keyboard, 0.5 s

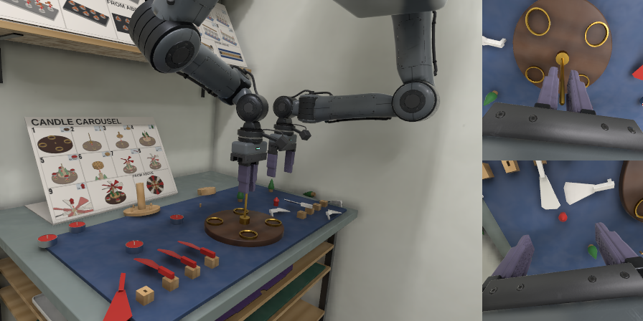R 145 223 1009, 0 100 0, -63 0 -78, 94. L 31 227 800, 0 100 0, -62 0 -79, 17. Base. Camera 1203, 1 19 98, 100 -7 0

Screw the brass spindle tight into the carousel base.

L> x17
